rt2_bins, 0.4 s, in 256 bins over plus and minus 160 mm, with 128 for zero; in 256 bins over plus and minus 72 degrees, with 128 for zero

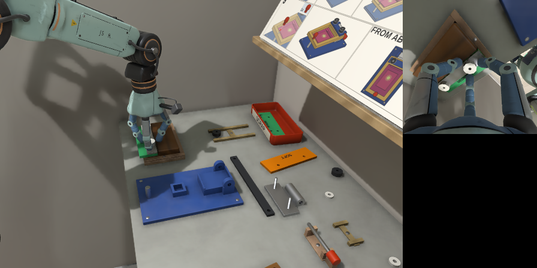R 414 130 48, 0 0 -100, -100 -2 0, 34, tips 0 -25 147, 22 13 146, -22 12 147. Base. Camera 145 -558 523, 45 72 -53, 85 -53 0

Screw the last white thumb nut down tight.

0 128 128 128 128 128 128 210 128 133 128 126 126 129 132 125 128 128 128 128
